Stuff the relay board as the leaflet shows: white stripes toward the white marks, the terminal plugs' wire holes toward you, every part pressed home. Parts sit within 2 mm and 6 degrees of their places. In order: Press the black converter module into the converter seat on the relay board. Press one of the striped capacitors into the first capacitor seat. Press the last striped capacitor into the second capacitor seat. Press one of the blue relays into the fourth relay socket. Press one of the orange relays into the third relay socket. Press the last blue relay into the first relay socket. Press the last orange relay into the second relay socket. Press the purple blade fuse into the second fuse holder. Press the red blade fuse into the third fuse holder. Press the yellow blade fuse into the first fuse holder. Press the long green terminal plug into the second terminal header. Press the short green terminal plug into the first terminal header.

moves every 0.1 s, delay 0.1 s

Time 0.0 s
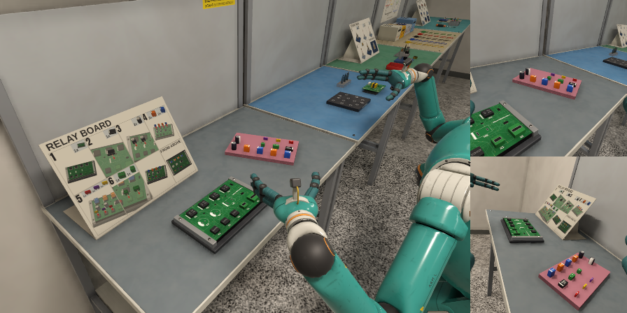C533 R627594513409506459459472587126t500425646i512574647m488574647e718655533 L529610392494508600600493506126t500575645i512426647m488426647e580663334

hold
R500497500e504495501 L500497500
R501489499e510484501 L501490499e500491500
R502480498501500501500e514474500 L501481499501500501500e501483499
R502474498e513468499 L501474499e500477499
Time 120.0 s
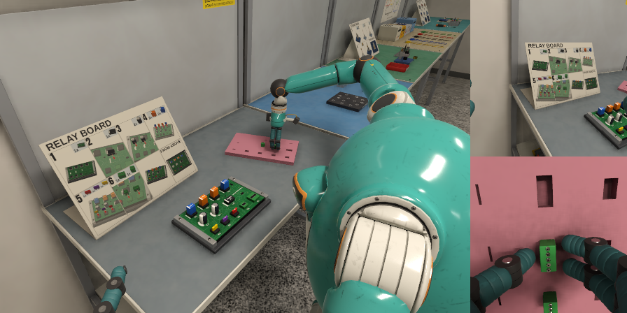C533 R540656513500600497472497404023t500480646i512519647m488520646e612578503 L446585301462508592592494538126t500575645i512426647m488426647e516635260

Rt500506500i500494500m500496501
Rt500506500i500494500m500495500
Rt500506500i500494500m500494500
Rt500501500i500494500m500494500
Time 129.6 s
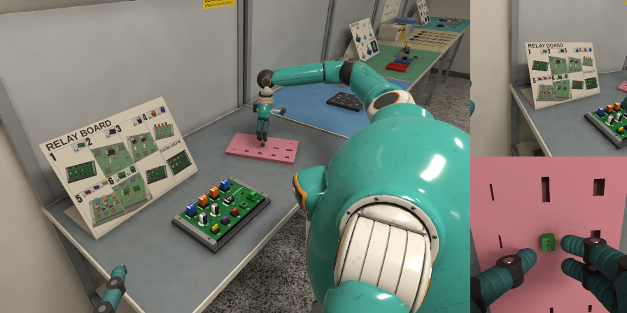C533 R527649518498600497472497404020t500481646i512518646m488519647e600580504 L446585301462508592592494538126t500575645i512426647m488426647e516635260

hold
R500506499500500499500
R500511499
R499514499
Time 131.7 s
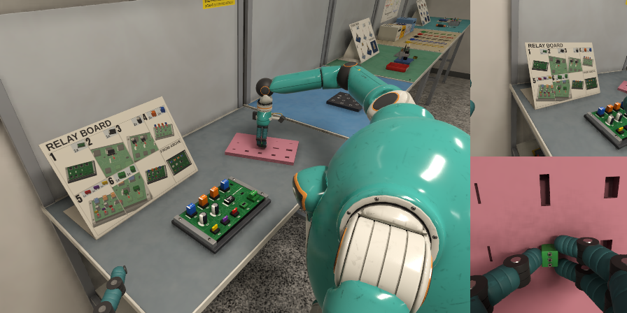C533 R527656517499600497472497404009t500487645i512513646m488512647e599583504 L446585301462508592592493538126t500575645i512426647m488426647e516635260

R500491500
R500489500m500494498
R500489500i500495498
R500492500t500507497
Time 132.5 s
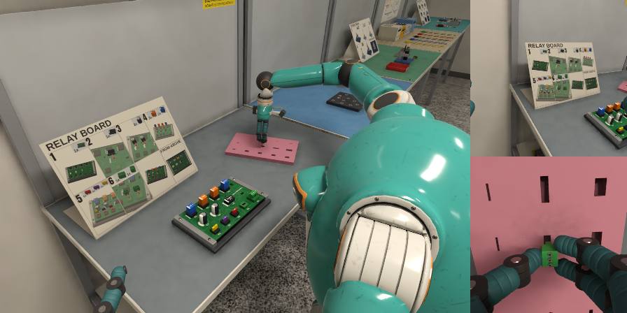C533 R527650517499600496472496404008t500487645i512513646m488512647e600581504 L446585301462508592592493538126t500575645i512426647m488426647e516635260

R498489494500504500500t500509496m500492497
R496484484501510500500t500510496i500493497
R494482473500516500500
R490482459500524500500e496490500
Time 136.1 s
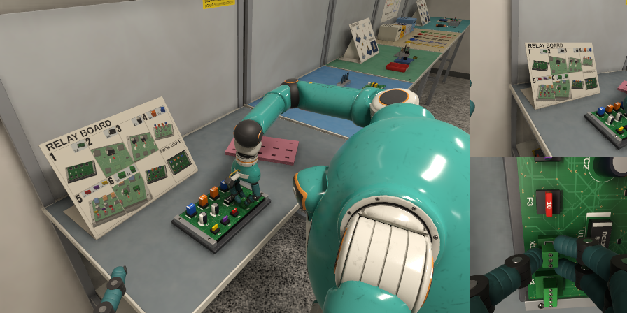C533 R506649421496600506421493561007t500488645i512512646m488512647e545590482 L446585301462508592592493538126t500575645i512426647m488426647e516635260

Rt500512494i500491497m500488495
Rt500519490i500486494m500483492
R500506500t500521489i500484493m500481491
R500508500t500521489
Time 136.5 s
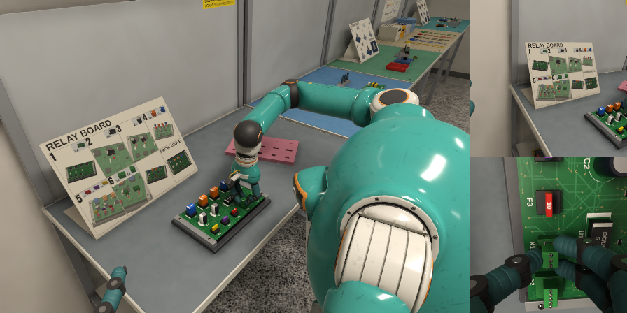C533 R506649421496600506421493561006t500489645i512512646m488512646e545590482 L446585301462508592592493538126t500575645i512426647m488426647e516635260

R500510500i500484493
R500511500
hold
hold
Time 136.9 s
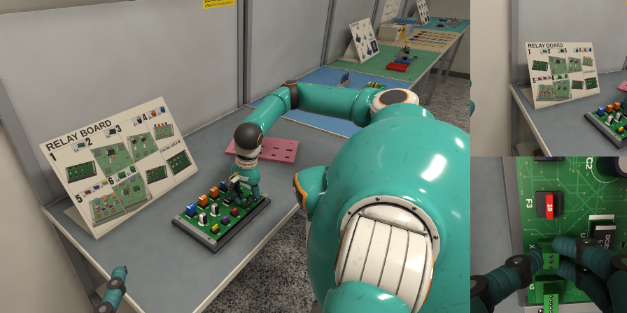C533 R506651421496600507421493561005t500489644i512511645m488512646e546591482 L446585301462508592592494538126t500575645i512426647m488426647e516635260

hold
R500504501
R500501501t500516493i500489496m500486495
R500500501t500506498i500496499m500495499
Rt500499500i500501500m500501500
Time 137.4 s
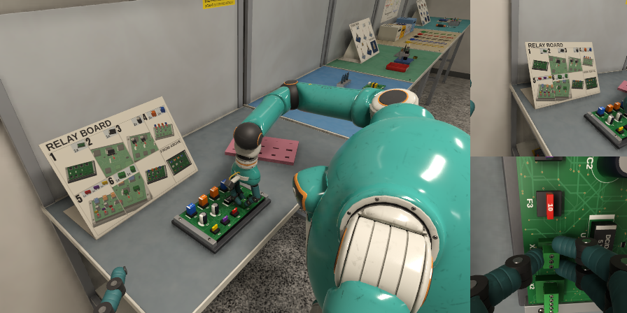C533 R506651421496600506421493561007t500488645i512512646m488513647e545591482 L446585301462508592592493538126t500575645i512426647m488426647e516635260

Rt500498500i500502500m500502500
Rt500498499i500502499m500502499
hold
R500501500
hold
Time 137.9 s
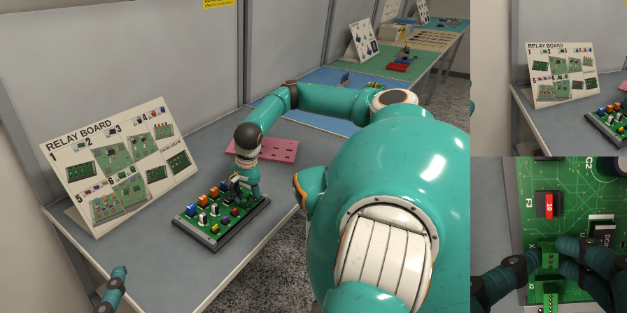C533 R506651421497600506421493561012t500485644i512514645m488515646e546591482 L446585301462508592592494538126t500575645i512426647m488426647e516635260

R500499500
R500494500
R500486500
R500474500
R500463503498500501500t500495501i500505501m500505501
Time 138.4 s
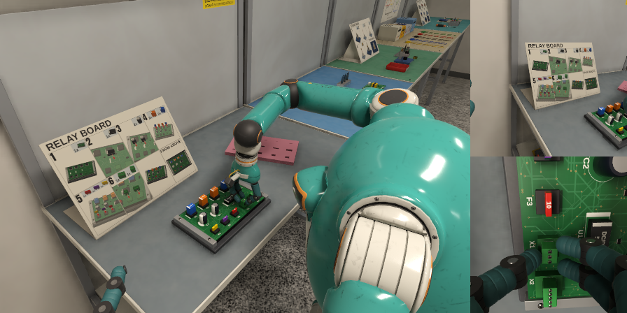C533 R506646421496600506421493561012t500486644i512514645m488515646e545588482 L446585301462508592592494538126t500575645i512426647m488426647e516635260

R500454512490500507500t500485501i500515501m500514500
R500449522480501514500t500477501i500523501m500522500
R502455531471501519500t500473501i500528501m500526500
R502464536467500521500t500472500i500529500m500528500
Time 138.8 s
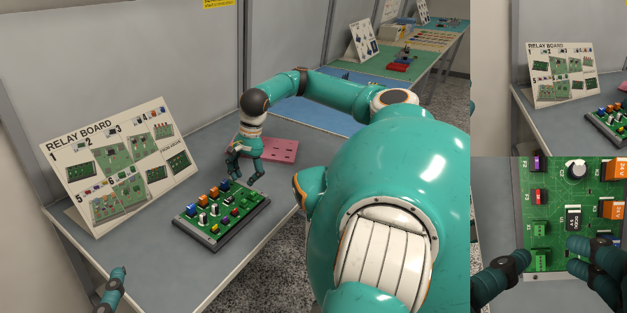C533 R505626427482597485422495562046t500468645i512531646m488531647e567582497 L446585301462507592592493538126t500575645i512426647m488426647e516635260

R502474534469500520500t500475500i500529500m500528500
R500484528474500518500t500472500i500527500m500528500e572508512
R499494520481500513500i500516500m500516500
R499500513488500509500i500511499m500512499
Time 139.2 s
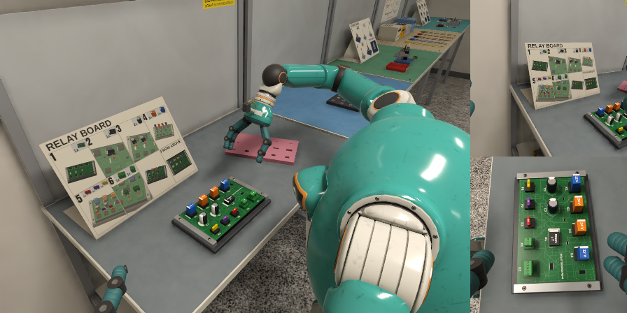C533 R506615440457574449423499563116t500433647i512567647m488566647e598586504 L446585301462507592592494538126t500575645i512426647m488426647e516635260

R499502506494500504500t500495499
hold
R500501500
Rt500499500
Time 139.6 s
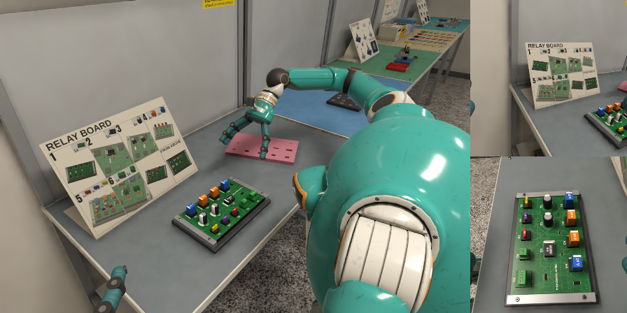C533 R505615442453568443423500563126t500426645i512574646m488574646e601587504 L446585301462508592592493538126t500575645i512426647m488426647e516635260

hold
hold
hold
hold
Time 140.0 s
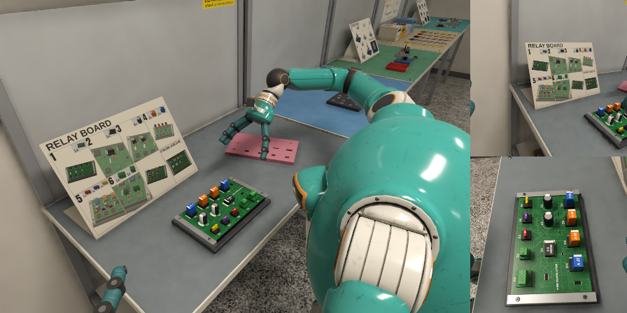C533 R505615442453568443423500563126t500425645i512574646m488574646e601588504 L446585301462508592592494538126t500575645i512426647m488426647e516635260

hold
hold
hold
hold
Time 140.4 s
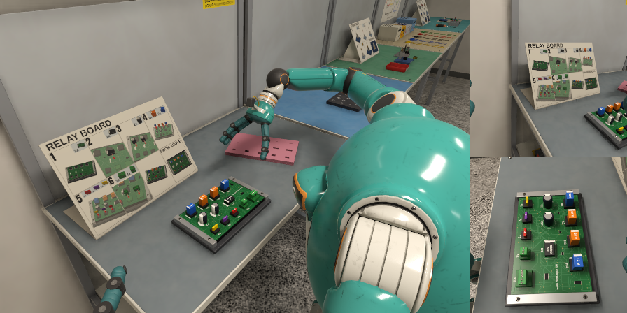C533 R505615442453568443423500563126t500425645i512574646m488574646e601587504 L446585301462508592592494538126t500575645i512426647m488426647e516635260

done
